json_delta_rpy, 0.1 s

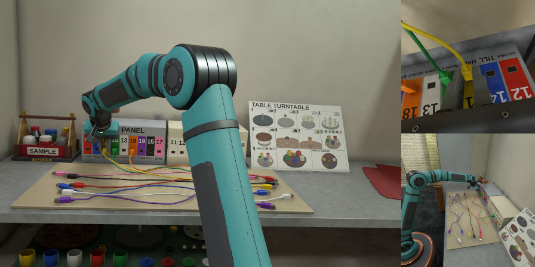R 920 261 67, 56 -10 -82, 17 99 0, 14. Camera -343 260 381, 94 -27 -19, -26 -96 6

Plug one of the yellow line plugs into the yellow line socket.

{"arm": {"position": {"x": 1.2, "y": -0.1, "z": -0.2}, "grip": 0.00}}
